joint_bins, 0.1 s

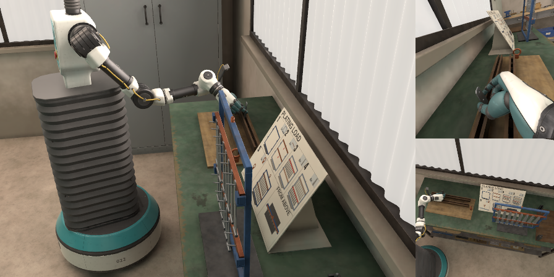R joints 35 1 62 -54 -68 134, 645 -374 857, 72 -23 -65, -29 -96 2, 10, tips 15 30 124, 15 65 125, 7 44 69, -10 41 61, -21 40 55. Torso joints 315. Base. Camera -141 -1902 1681, 32 81 -49, 92 -38 -3

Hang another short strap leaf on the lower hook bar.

128 128 132 129 126 125 0 128 128 128 128 128 128 128 128 128 128 128 128 128 128 128 128 128 128 128
